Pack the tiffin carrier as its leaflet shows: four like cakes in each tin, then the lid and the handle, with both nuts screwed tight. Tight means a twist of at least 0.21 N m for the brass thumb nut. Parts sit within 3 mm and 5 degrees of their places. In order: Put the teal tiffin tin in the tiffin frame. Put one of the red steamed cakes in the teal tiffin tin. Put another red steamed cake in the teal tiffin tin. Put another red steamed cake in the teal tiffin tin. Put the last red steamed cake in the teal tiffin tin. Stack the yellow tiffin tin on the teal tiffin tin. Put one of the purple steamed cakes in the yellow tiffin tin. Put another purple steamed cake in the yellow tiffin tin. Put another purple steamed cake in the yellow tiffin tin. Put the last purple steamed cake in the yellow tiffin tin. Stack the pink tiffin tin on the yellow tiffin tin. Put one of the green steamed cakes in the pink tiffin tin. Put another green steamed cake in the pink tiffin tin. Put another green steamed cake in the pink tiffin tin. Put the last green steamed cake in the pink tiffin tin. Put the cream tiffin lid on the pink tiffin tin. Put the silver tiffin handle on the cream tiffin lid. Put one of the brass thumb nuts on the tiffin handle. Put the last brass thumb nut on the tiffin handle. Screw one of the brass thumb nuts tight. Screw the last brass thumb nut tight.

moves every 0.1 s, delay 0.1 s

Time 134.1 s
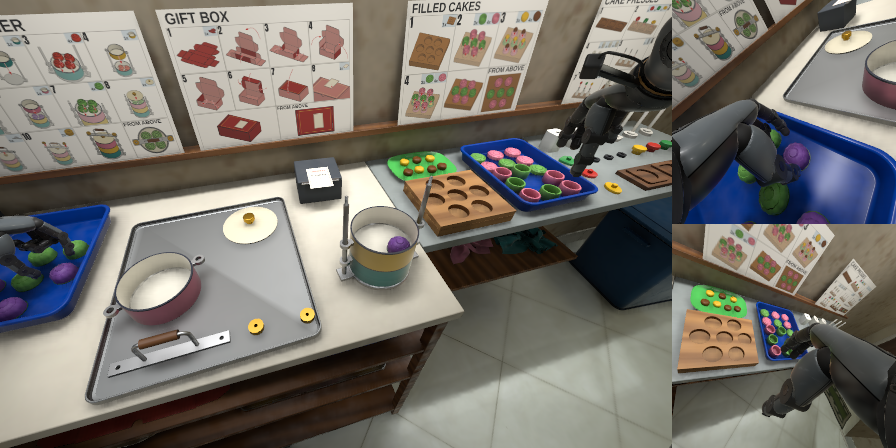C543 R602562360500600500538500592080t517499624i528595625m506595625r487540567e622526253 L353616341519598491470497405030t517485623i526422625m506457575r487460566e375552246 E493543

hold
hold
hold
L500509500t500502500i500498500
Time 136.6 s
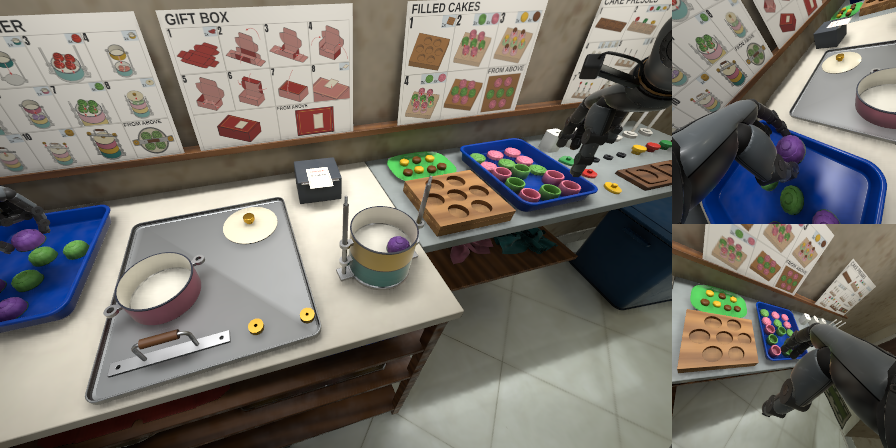C543 R602562360500600500538500592080t517499624i528595625m506595625r487540567e622526253 L353592341517598491464498407024t516482623i526426625m506456568r487459561e375545247 E493543

L500445499499504500500
L501445500499504500500
L504447500500505500500
L516453500500507500500
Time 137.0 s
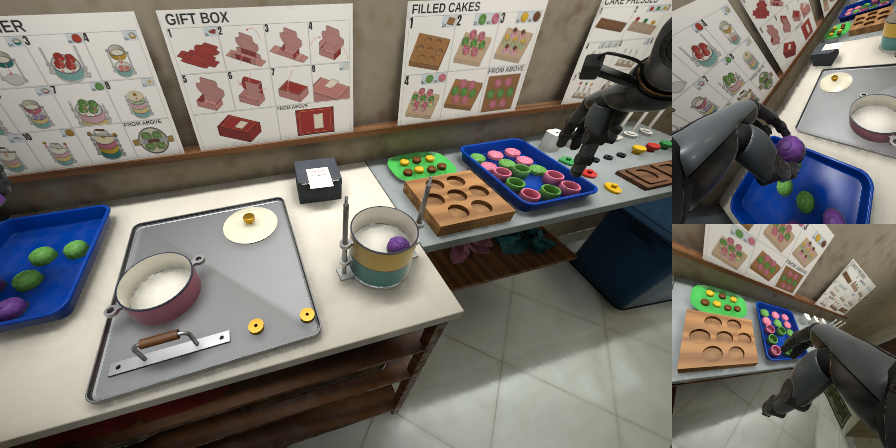C543 R602562360500600500539500592080t517499624i528595625m506595625r487540567e622526253 L353571341517598489459497409024t516482623i526426625m506456568r487459561e377541251 E493543

L531463500500509500500
L544477500500511500500e500491494
L551491500500512500500
L554499501499512499500
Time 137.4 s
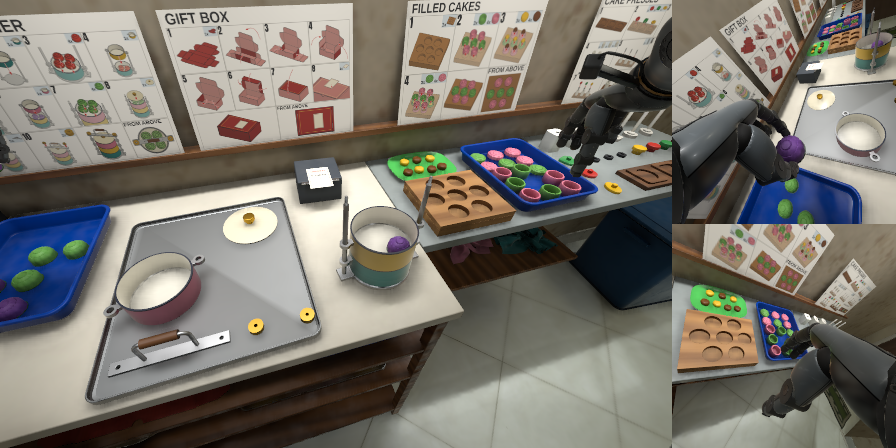C543 R602562360500600500539500592080t517499624i528595625m506595625r487540567e622526254 L368557341515598487446497416024t516481623i526427625m506456568r487459561e378537252 E493543

L555501501499512499500
L556501501500512499500
L555500501500512499500
L556500501500512499500e502501507
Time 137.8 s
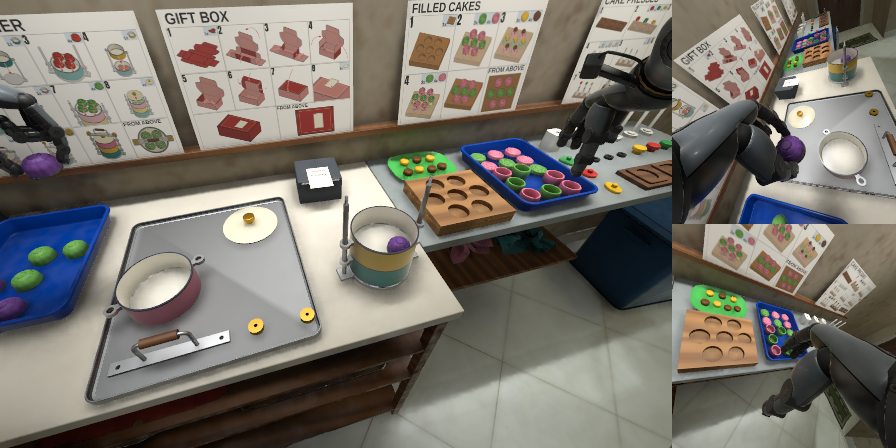C543 R602562360500600500538500592080t517499624i528595625m506595625r487540567e622526254 L395557342512598484430497429024t516481623i526427625m506456568r487459561e377537251 E493543

L556499501500512500500e504498510
L555499501500512500500
L556500500500512499500
L555500501500511499500
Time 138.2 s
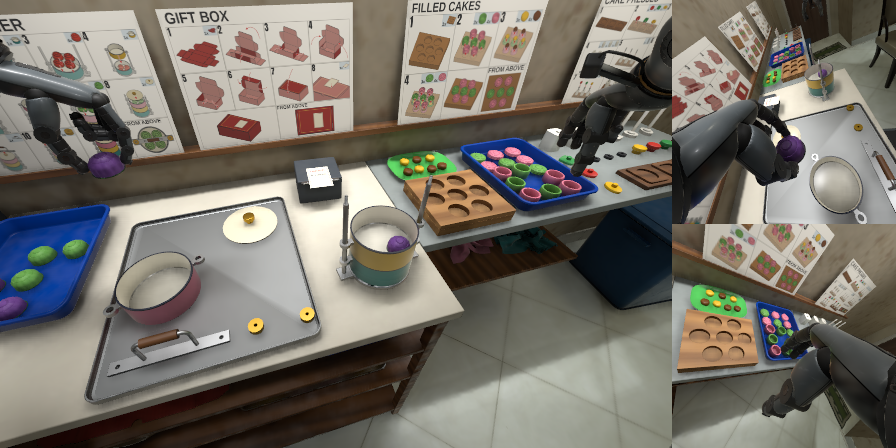C543 R602562360500600500539500592080t517499624i528595625m506595625r487540567e622526254 L416557342509598482419497441023t516481623i526427625m506456568r487459561e379537255 E493543

L555500501500511499500
L555499500501512499500
L556499500501512500500
L556500501500512500500e517501527
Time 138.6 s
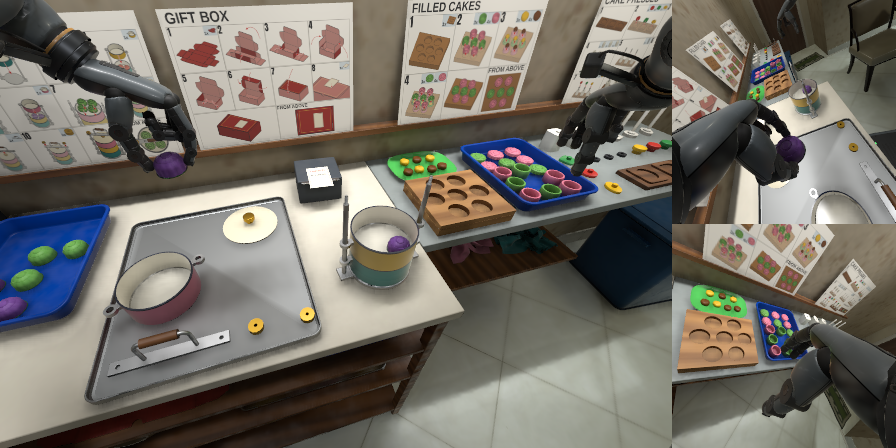C543 R602562360500600500539500592080t517499624i528595625m506595625r487540567e622526253 L441557343506598481410497457023t516481623i526427625m506456568r487459561e383539265 E493543

L555500501500512499500t502496500r500500499e520498528
L555500500500512499500
L555500500500512500500
L555500500500511500500
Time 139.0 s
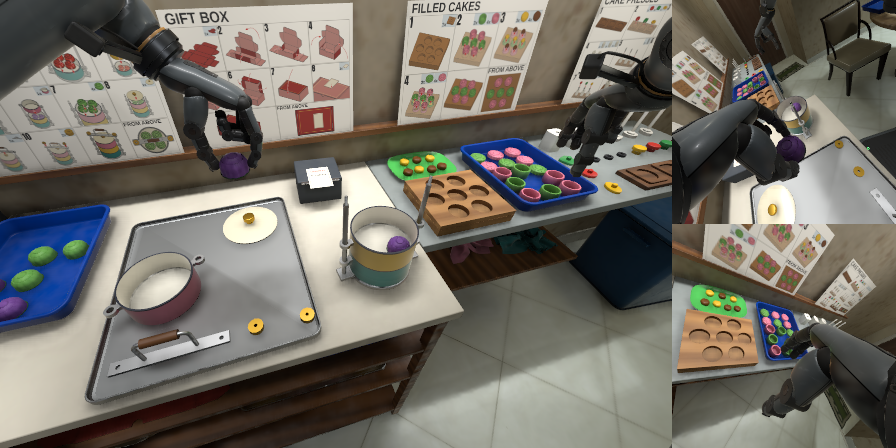C543 R602562360500600500539500592080t517499624i528595625m506595625r487540567e622526254 L465557343503598479403497474023t517481623i526427625m506456568r487459560e392540278 E493543

L555500500500511500500
L555500500500512499500
L556500500501512499500e540496525
L555500500501511500500e543493522
